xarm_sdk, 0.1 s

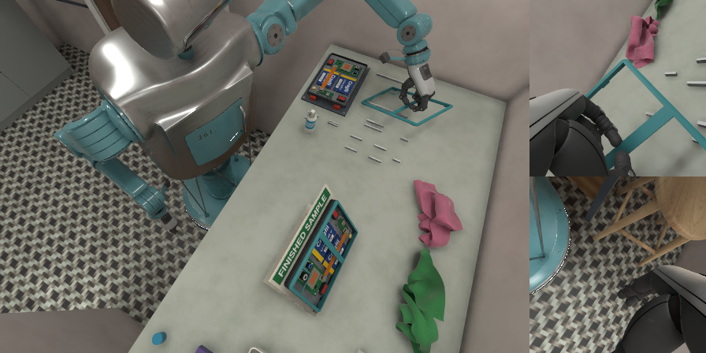R 92 -304 582, -58 -24 -78, 79 5 -61, 96, tips 15 -12 123, 21 106 124, 4 106 125. L 487 512 905, 7 -1 -100, -98 19 -7, 1, tips 18 -34 107, 19 -56 107, 6 -45 63. Base. Camera 590 -196 1544, -33 29 -90, 68 73 -2
right.set_servo_cartesian([92.1, -304.1, 582.4, -142.0, 9.2, 100.5])
right.set_gripper_position(850)
right.move_thumb(15.0, -12.0, 123.1)
right.move_index(21.2, 105.6, 124.3)
right.move_middle(4.1, 106.3, 125.3)
left.set_servo_cartesian([487.2, 512.3, 905.4, -176.0, 0.3, -101.1])
left.set_gripper_position(12)
left.move_thumb(17.9, -33.9, 107.0)
left.move_index(19.2, -55.6, 107.2)
left.move_middle(6.4, -44.8, 63.3)
base.move(0.0, 0.0, 0.0)

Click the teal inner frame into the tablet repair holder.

right.set_servo_cartesian([92.0, -303.9, 582.6, -142.0, 9.2, 100.5])
left.set_servo_cartesian([446.5, 506.7, 904.1, -175.7, 0.1, -110.7])
left.set_gripper_position(0)
left.move_thumb(18.1, -39.9, 103.5)
left.move_index(19.6, -52.7, 106.1)
left.move_middle(6.4, -44.8, 62.9)
base.move(0.0, -0.1, 0.0)
